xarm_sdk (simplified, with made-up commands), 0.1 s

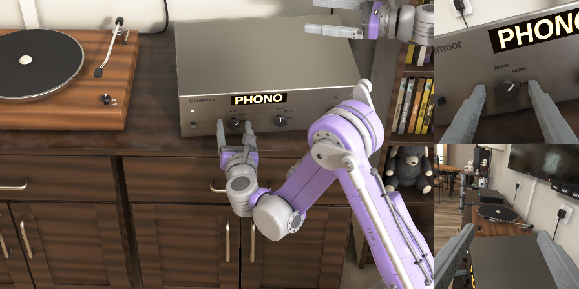R 466 -117 324, 86 50 -7, 51 -86 9, 80. L 553 37 49, 78 -62 -7, -62 -77 -14, 54. Camera -358 914 1178, 54 -49 -69, -68 -73 -2
right.set_servo_cartesian([465.6, -116.8, 323.6, 128.4, -83.5, 82.1])
right.set_gripper_position(850)
left.set_servo_cartesian([552.8, 37.2, 48.7, -115.8, -81.2, -102.9])
left.set_gripper_position(576)

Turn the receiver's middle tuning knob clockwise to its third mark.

right.set_servo_cartesian([465.6, -116.9, 323.6, 128.4, -83.5, 82.1])
left.set_servo_cartesian([544.4, 43.1, 48.8, -126.7, -82.8, -92.2])
